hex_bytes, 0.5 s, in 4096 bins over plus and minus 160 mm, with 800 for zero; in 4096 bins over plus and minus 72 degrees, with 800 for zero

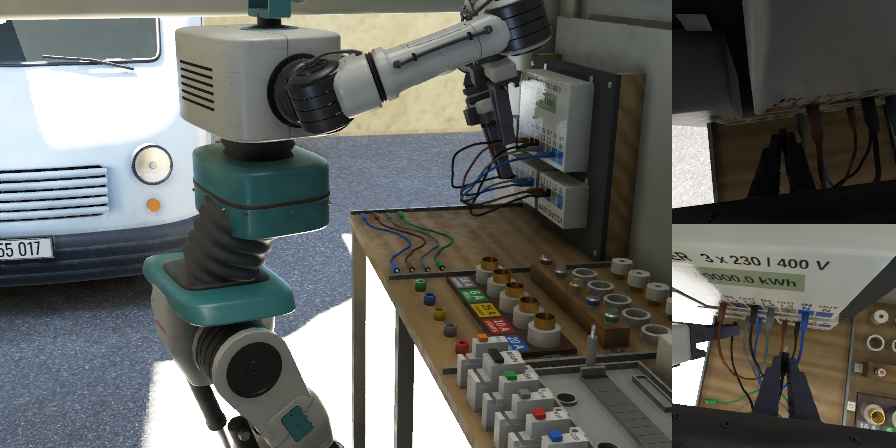R 335 314 1614, 25 95 19, 15 16 -98, 10. L 366 425 1768, 30 93 -19, 13 -24 -96, 10. Base. Camera 540, 0 29 96, 100 1 0

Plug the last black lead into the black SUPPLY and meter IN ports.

800800800800800800FFF86B8018338048077F4FFC800800800
